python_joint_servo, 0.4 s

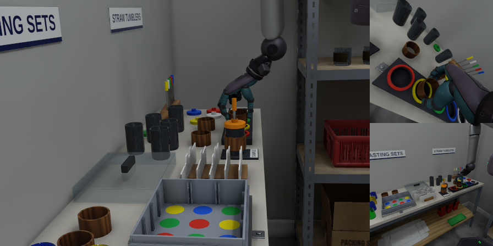R joints 34 72 -2 110 -6 -40 -11, 426 -239 64, -5 -13 -99, 94 -34 0, 52, tips 15 10 124, 23 77 125, 6 78 125, -10 43 56, -22 42 51. Torso joints 898. Base. Camera 796 1037 385, -15 -96 -25, -98 17 -5
arm.servo_j([0.585, 1.259, -0.031, 1.916, -0.097, -0.697, -0.186])
arm.gripper.move(0.052)
arm.move_thumb(0.015, 0.010, 0.124)
arm.move_index(0.023, 0.077, 0.125)
arm.move_middle(0.006, 0.078, 0.125)
arm.move_ring(-0.010, 0.043, 0.056)
arm.move_little(-0.022, 0.042, 0.051)
torso.move(0.898)
base.move(0.000, 0.000, 0.000)

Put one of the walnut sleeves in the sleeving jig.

arm.servo_j([0.580, 1.271, -0.033, 1.899, -0.091, -0.683, -0.187])
arm.gripper.move(0.037)
arm.move_thumb(0.016, 0.026, 0.123)
arm.move_index(0.023, 0.069, 0.124)
arm.move_middle(0.006, 0.070, 0.123)
arm.move_little(-0.021, 0.041, 0.051)
